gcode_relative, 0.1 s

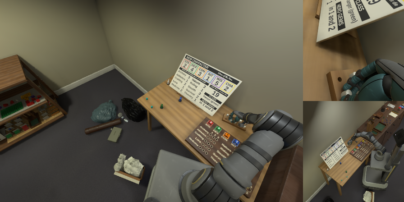R 534 -226 782, 0 0 -100, 94 34 0, 7, tips 13 28 105, 21 46 106, 5 48 106. Base. Camera 11 181 1483, 58 19 -80, 31 -95 0

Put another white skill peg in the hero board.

G91 G1 X0.0 Y0.1 Z1.4 A0.0 B0.0 C0.0 S0.0
M100 (middle) 0.0 -1.0 -0.1
